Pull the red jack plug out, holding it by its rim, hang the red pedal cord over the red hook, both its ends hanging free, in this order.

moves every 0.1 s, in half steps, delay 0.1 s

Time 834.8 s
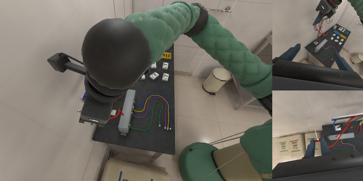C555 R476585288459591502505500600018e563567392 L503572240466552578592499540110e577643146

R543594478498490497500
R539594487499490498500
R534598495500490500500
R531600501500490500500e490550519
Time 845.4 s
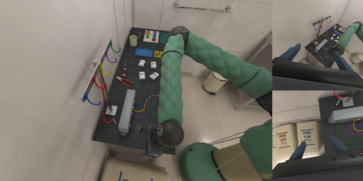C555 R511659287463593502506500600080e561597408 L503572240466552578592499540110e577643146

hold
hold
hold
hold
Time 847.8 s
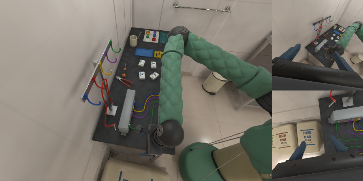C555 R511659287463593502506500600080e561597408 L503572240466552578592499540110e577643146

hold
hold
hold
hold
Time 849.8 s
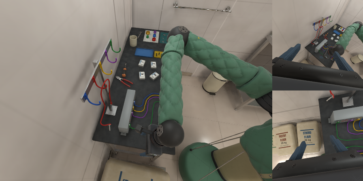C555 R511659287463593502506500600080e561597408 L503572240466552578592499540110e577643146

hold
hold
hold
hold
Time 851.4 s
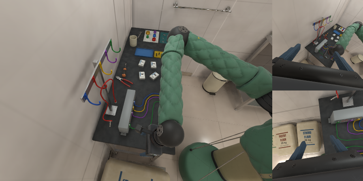C555 R511659287463593502506500600080e561597408 L503572240466552578592499540110e577643146

hold
hold
hold
hold
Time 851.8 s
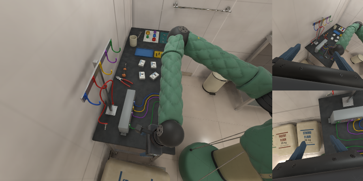C555 R511659287463593502506500600080e561597408 L503572240466552578592499540110e577643146

hold
hold
hold
hold
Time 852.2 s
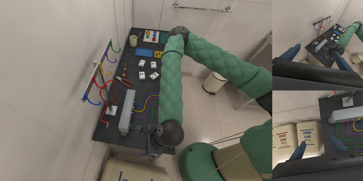C555 R511659287463593502506500600080e561597408 L503572240466552578592499540110e577643146

hold
hold
hold
hold
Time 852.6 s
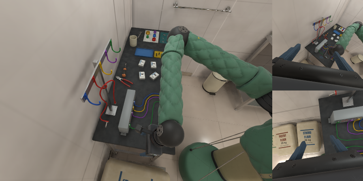C555 R511659287463593502506500600080e561597408 L503572240466552578592499540110e577643146

hold
hold
hold
hold
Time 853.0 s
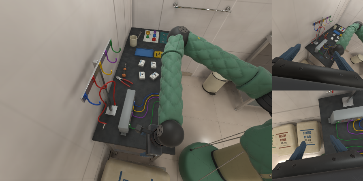C555 R511659287463593502506500600080e561597408 L503572240466552578592499540110e577643146

hold
hold
hold
hold
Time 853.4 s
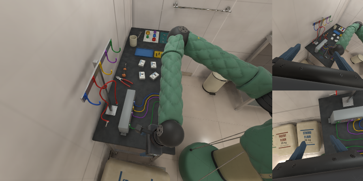C555 R511659287463593502506500600080e561597408 L503572240466552578592499540110e577643146

hold
hold
hold
hold
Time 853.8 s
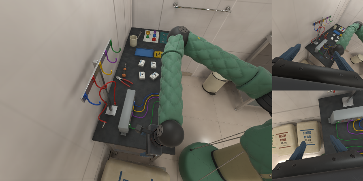C555 R511659287463593502506500600080e561597408 L503572240466552578592499540110e577643146

hold
hold
hold
hold
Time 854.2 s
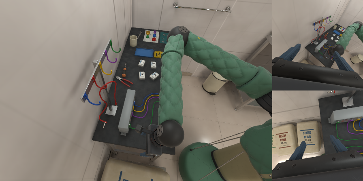C555 R511659287463593502506500600080e561597408 L503572240466552578592499540110e577643146

hold
hold
hold
hold
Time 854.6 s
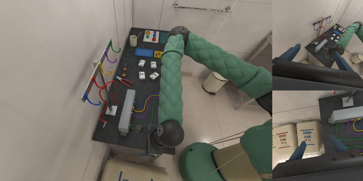C555 R511659287463593502506500600080e561597408 L503572240466552578592499540110e577643146

hold
hold
hold
hold
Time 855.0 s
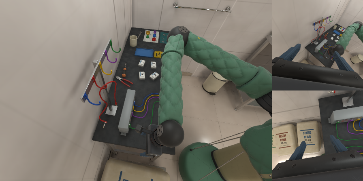C555 R511659287463593502506500600080e561597408 L503572240466552578592499540110e577643146

done
